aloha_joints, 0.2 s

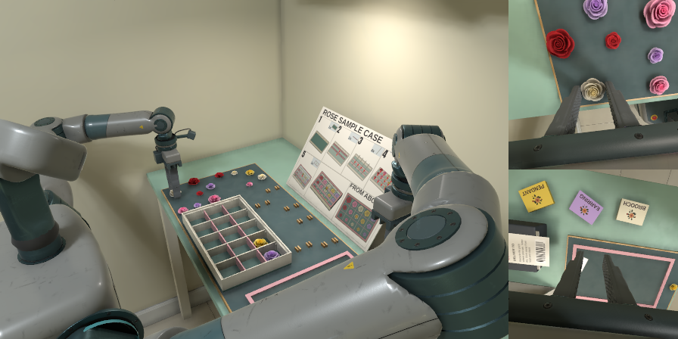R joints 131 35 -126 92 -58 81 -39, 627 -255 173, 1 0 -100, -99 13 0, 34. L joints 117 81 -113 114 -85 92 24, 465 507 31, 0 0 -100, -14 -99 0, 43. Torso joints 528. Base. Camera 76 -582 727, 48 73 -49, 82 -57 -5
[2.046, 1.419, -1.967, 1.994, -1.478, 1.609, 0.426, 0.33, 2.282, 0.618, -2.193, 1.599, -1.012, 1.414, -0.681, 0.26, 0.528, 0.000, 0.000, 0.000]

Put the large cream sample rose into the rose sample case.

[2.045, 1.419, -1.967, 1.992, -1.477, 1.608, 0.423, 0.33, 2.282, 0.618, -2.193, 1.599, -1.012, 1.414, -0.681, 0.26, 0.528, 0.000, 0.000, 0.000]
